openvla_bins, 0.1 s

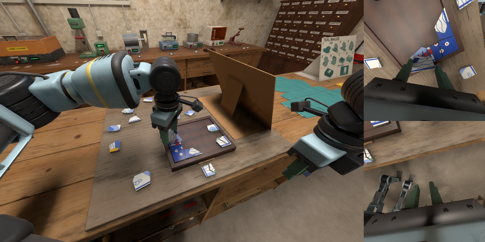R 272 121 293, 1 75 66, 94 -23 25, 25. L -42 46 426, -1 74 67, -40 61 -68, 56. Base. Head 10 41. Camera 387, 0 -75 -66

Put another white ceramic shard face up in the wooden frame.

128 128 128 128 128 128 59 139 129 127 130 102 105 107 128 128 128 128 128
